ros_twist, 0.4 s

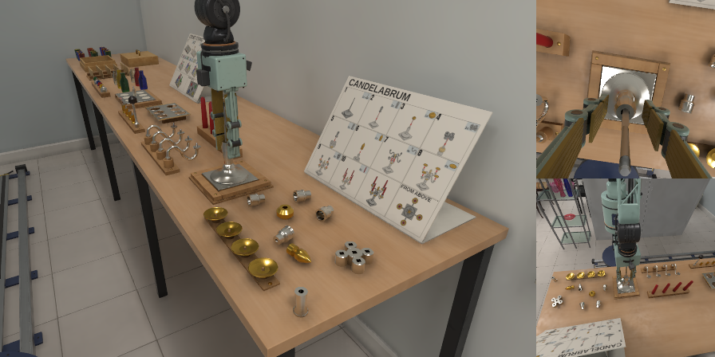R 800 -13 116, 1 0 -100, 2 -100 0, 60. Base. Camera 412 -921 507, 44 78 -45, 87 -50 -2

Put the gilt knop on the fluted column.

twist: {linear: {x: 0.088, y: -0.035, z: 0.161}, angular: {x: -0.01, y: 0.02, z: -0.10}}
gripper: {position: 0.060}
cmd_vel: {linear: {x: 0.000, y: 0.000}, angular: {z: 0.000}}
